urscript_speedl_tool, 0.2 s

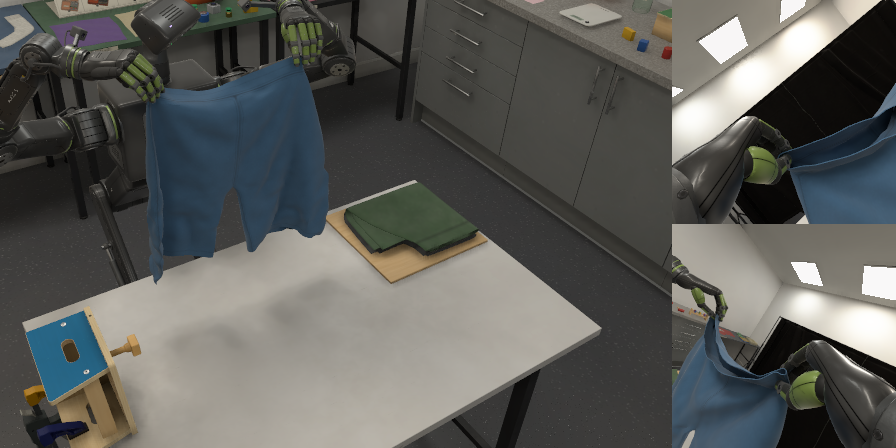R -331 711 1314, 69 72 -3, 71 -68 -17, 0, tips 17 45 122, 21 59 126, 4 55 124, -12 52 122, -27 54 109. L -48 718 1495, 19 75 -63, -20 66 72, 0, tips 16 -48 121, 23 -59 126, 4 -54 124, -12 -51 122, -27 -53 109. Base. Camera 1315, 3 62 79, 100 -5 0

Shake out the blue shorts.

speedl(in_tool([0.000, 0.000, 0.000, 0.00, 0.00, 0.00]), a=5) # right
rq_move(255) # right
set_thumb([0.000, 0.000, 0.000]) # right
set_index([0.000, 0.000, 0.000]) # right
set_middle([0.000, 0.000, 0.000]) # right
set_ring([0.000, 0.000, 0.000]) # right
set_little([0.000, 0.000, 0.000]) # right
speedl(in_tool([0.000, 0.000, 0.000, 0.00, 0.00, 0.00]), a=5) # left
rq_move(255) # left
set_thumb([0.000, 0.000, 0.000]) # left
set_index([0.000, 0.000, 0.000]) # left
set_middle([0.000, 0.000, 0.000]) # left
set_ring([0.000, 0.000, 0.000]) # left
set_little([0.000, 0.000, 0.000]) # left
set_base([0.000, 0.000, 0.00])
